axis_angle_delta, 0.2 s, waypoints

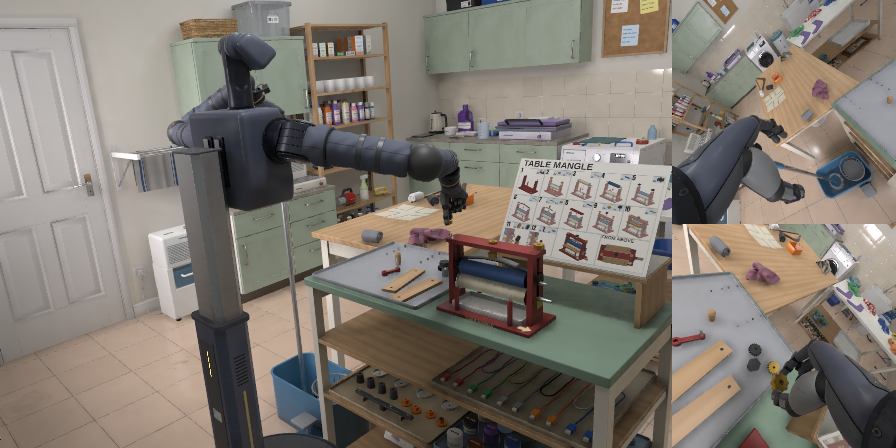R 570 -319 224, -12 -1 -99, 92 36 -12, 11, tips 15 29 124, 16 65 125, 7 45 63, -10 43 56, -22 42 51. L 411 345 512, 0 1 -100, -100 0 0, 75, tips 15 -2 125, 24 -92 125, 6 -92 126, -10 -40 66, -21 -40 59. Base. Camera -815 -1355 701, 63 73 -26, 74 -67 -8

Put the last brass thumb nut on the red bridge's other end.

right position: -2.7 -2.4 1.9; rotation: 0.05 -0.02 1.00 9.1; gripper: 0.0; thumb: 0.1 1.3 -0.3; index: 0.2 -1.2 -0.3; middle: 0.0 0.0 0.0; ring: 0.0 -0.1 0.0; little: 0.0 0.0 0.0
left position: 0.0 0.0 0.0; rotation: 0.70 -0.64 0.30 0.1; gripper: 7.5; thumb: 0.0 0.0 0.0; index: 0.0 0.0 0.0; middle: 0.0 0.0 0.0; ring: 0.0 0.0 0.0; little: 0.0 0.0 -0.1
base: 0.0 0.0 0.0
